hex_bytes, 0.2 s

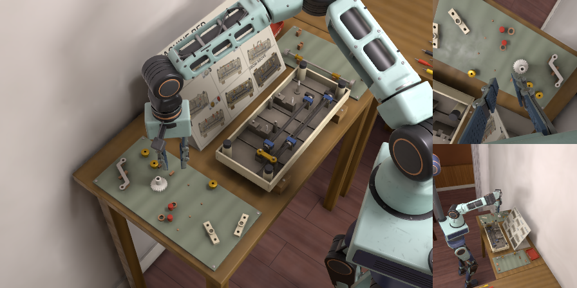R -109 988 706, 1 100 0, -100 1 -9, 31. Base. Camera 1093, -1 79 61, 100 1 0

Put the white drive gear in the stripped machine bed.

7F09738D58097ED6DBC5C800800800
